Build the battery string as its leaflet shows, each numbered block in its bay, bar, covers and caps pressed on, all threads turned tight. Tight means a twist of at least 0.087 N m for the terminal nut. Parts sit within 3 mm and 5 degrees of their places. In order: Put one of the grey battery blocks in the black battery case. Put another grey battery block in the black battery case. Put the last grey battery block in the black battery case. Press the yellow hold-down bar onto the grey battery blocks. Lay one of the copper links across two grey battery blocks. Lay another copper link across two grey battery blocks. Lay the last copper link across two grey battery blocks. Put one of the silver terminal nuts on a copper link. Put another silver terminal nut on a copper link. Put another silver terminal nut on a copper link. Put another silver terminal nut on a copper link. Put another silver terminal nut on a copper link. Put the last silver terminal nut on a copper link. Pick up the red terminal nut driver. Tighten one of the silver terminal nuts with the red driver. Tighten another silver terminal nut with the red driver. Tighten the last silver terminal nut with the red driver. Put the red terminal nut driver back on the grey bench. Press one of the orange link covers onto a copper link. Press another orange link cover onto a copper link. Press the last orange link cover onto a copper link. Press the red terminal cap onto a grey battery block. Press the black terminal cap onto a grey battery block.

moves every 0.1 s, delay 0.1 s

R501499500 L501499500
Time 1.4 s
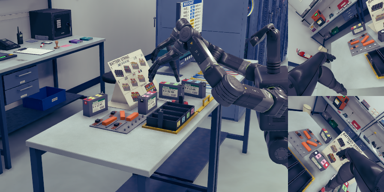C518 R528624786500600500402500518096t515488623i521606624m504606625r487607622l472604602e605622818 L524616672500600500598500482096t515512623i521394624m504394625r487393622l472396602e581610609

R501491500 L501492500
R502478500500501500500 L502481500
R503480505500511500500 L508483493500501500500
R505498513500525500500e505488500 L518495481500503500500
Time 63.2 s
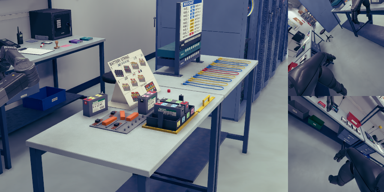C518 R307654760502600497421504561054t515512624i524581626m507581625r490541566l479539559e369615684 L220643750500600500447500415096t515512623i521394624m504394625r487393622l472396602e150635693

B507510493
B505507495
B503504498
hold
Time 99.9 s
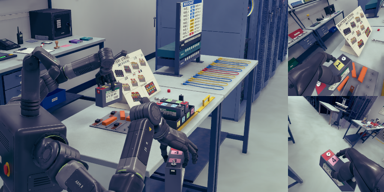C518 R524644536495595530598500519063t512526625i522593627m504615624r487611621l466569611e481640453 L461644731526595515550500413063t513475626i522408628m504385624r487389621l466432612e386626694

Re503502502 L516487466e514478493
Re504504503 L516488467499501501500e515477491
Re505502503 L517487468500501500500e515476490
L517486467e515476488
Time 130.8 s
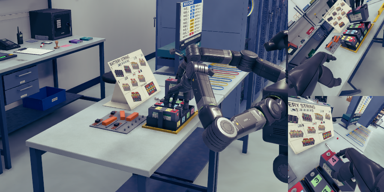C518 R546648764470595502508501600063t512526625i522593627m504615624r487611621l466569611e636615754 L540645653499600502561502421075t510482625i521398626m504385624r487389621l472420609e568637567

R504510500
R504507500
R503501499
hold
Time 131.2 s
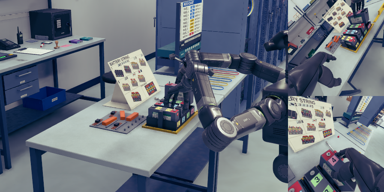C518 R546655764470595502508501600063t512526625i522593627m504615624r487611621l466569611e636619756 L540645653499600502561502421075t510482625i521398625m504385624r487389621l472420609e568637567

hold
hold
L503499500
hold
hold
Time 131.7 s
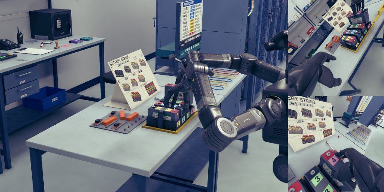C518 R546655764470595502508501600063t512526625i522593627m504615624r487611621l466569611e636619756 L540645653499600502561502421076t510482625i521398625m504385624r487389621l472420609e568637567

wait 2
R503497500
R503501500
R504505500
R503505500e502503501
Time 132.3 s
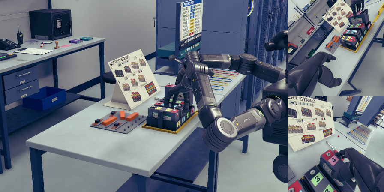C518 R546657764470595502508501600063t512526625i522593627m504615624r487611621l466569611e636620756 L540645653499600502561502421076t510482625i521398625m504385624r487389621l472420609e568637567

R503505500e501503501
R503504500e500503501 Le501500499
R503499500500500500500e500502499
Re500499498
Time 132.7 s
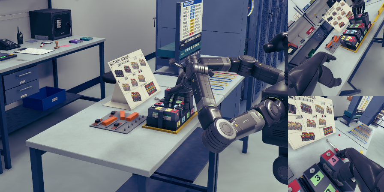C518 R546662764470595502508501600063t512526625i522593627m504615624r487611621l466569611e636623758 L540645653500600502561502421076t510482625i521398625m504385624r487389621l472420609e567638567

Re498499497
hold
hold
hold
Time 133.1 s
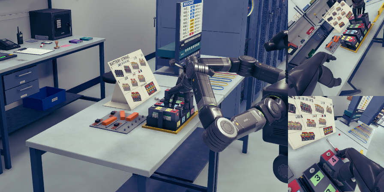C518 R546662764470595501508501600063t512526625i522593627m504615624r487611621l466569611e636623758 L540645653499600502561502421076t510482625i521398625m504385624r487389621l472420609e568637567

hold
R503500499
R503507500
R503513500e499507500
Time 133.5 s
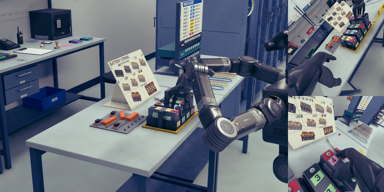C518 R546664764470595502508501600063t512526625i522593627m504615624r487611621l466569611e636623758 L540645653499600502561502421076t510482625i521398625m504385624r487389621l472420609e568637567

R503511500e499507500
R503507499e499504499
R503503499e498503498
Re499500498
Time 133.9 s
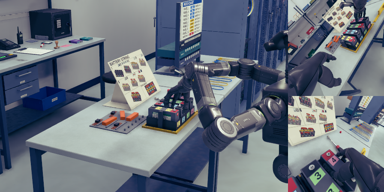C518 R546671764470595501508501600063t512526625i522593627m504615624r487611621l466569611e636627759 L540645653499600502561502421076t510482625i521398625m504385624r487389621l472420609e568637567

R503494499
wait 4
R502494500
hold
hold
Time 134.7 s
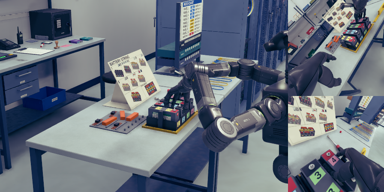C518 R546672764470595502508501600063t512526625i522593627m504615624r487611621l466569611e636628759 L540645653499600502561502421076t510482625i521398625m504385624r487389621l472420609e568637567

hold
Rt503489499i500500501l498510500
Rt504483499i499497501l499514499
Rt505481498l499515498
R502506498500499500500t505484499i499503499l498506499
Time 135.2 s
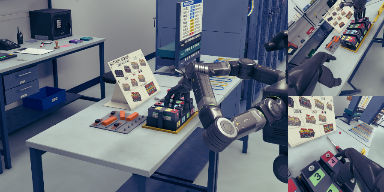C518 R546670765469595502509500600070t514519624i521593628m504615624r487611621l465579611e636627759 L540645653499600502561502421076t510482625i521398625m504385624r487389621l472420609e568637567

R500508497t503485500i500505499l498497501
Rt501487500i501506499l499494501
Rt498489500i501504499l500495501
Rt497490500i501502500
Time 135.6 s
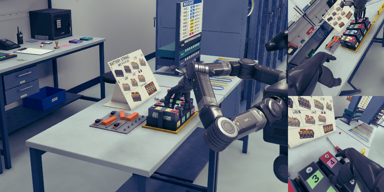C518 R547670766468595503508500600077t516514623i522598627m504615624r487611621l463578611e636627759 L540645653499600502561502421076t510482625i521398625m504385624r487389621l472420609e568637567

Rt495490500l500499500
Rt495490500
Rt495490499
hold
